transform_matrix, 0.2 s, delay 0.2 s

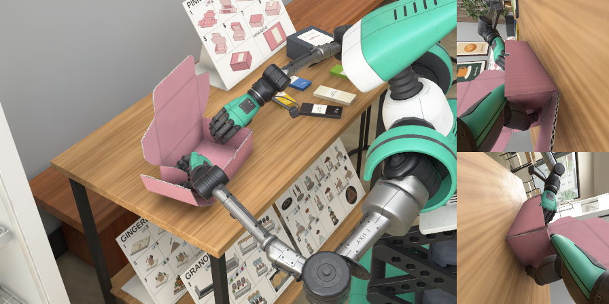R 611 -42 23, 62 9 -78, 20 94 27, 6, tips 16 36 123, 21 56 124, 4 59 125, -12 61 123, -27 66 109. L 662 158 25, 75 -16 -64, 19 98 -3, 0, tips 12 -39 124, 21 -53 125, 4 -52 124, -12 -51 122, -28 -52 109. Base. Camera 213 1254 1040, 22 -75 -62, -97 -24 -6
right matrix: -0.763 0.199 0.615 0.611 0.319 0.943 0.091 -0.042 -0.562 0.266 -0.783 0.023; gripper: 0.006; thumb: 0.016 0.036 0.123; index: 0.021 0.056 0.124; middle: 0.004 0.059 0.125; ring: -0.012 0.061 0.123; little: -0.027 0.066 0.109
left matrix: -0.636 0.186 0.749 0.662 0.094 0.982 -0.164 0.158 -0.766 -0.034 -0.642 0.025; gripper: 0.000; thumb: 0.012 -0.039 0.124; index: 0.021 -0.053 0.125; middle: 0.004 -0.052 0.124; ring: -0.012 -0.051 0.122; little: -0.028 -0.052 0.109
base: 0.000 0.000 0.000

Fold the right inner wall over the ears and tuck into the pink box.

right matrix: -0.738 0.187 0.648 0.613 0.315 0.945 0.085 -0.044 -0.596 0.267 -0.757 0.018; gripper: 0.007; thumb: 0.015 0.036 0.123; index: 0.021 0.057 0.124; middle: 0.004 0.060 0.125; ring: -0.012 0.062 0.123; little: -0.027 0.068 0.109
left matrix: -0.638 0.189 0.746 0.662 0.097 0.982 -0.165 0.157 -0.764 -0.033 -0.645 0.021; thumb: 0.016 -0.057 0.117; index: 0.020 -0.041 0.120; middle: 0.005 -0.049 0.123; ring: -0.012 -0.049 0.121; little: -0.027 -0.052 0.109
